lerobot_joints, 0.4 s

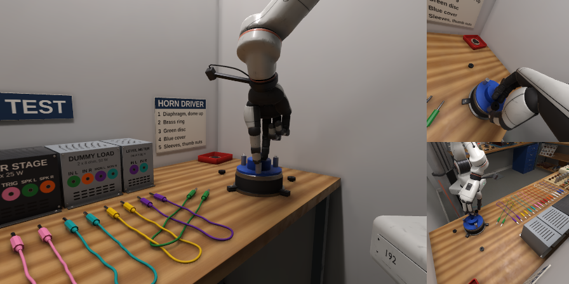R joints 41 0 130 -64 55 86, 325 -377 915, -1 1 -100, -31 -95 -1, 32, tips 21 40 177, 34 93 178, 9 93 178, -14 58 92, -30 56 85. Torso joints 465. Base. Camera 422 260 1038, 4 -99 -14, -100 -4 0
{"j1.pos": 40.5, "j2.pos": 0.0, "j3.pos": 129.7, "j4.pos": -63.9, "j5.pos": 55.1, "j6.pos": 86.3, "grip.pos": 23, "thumb_x.pos": 21.3, "thumb_y.pos": 40.2, "thumb_z.pos": 177.0, "index_x.pos": 33.5, "index_y.pos": 93.0, "index_z.pos": 178.2, "middle_x.pos": 8.7, "middle_y.pos": 93.2, "middle_z.pos": 178.3, "ring_x.pos": -14.2, "ring_y.pos": 58.3, "ring_z.pos": 92.4, "little_x.pos": -30.1, "little_y.pos": 55.8, "little_z.pos": 85.0, "t1.pos": 464.9, "forward.pos": 0.0, "left.pos": 0.0, "turn_left.pos": 0.0}

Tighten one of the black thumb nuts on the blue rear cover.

{"j1.pos": 49.0, "j2.pos": -7.5, "j3.pos": 137.4, "j4.pos": -53.4, "j5.pos": 28.2, "j6.pos": 60.8, "grip.pos": 23, "thumb_x.pos": 21.5, "thumb_y.pos": 40.2, "thumb_z.pos": 177.1, "index_x.pos": 33.5, "index_y.pos": 93.0, "index_z.pos": 178.2, "middle_x.pos": 8.7, "middle_y.pos": 93.1, "middle_z.pos": 178.3, "ring_x.pos": -14.2, "ring_y.pos": 57.3, "ring_z.pos": 93.9, "little_x.pos": -29.5, "little_y.pos": 55.9, "little_z.pos": 85.0, "t1.pos": 464.9, "forward.pos": 0.0, "left.pos": 0.1, "turn_left.pos": 0.0}
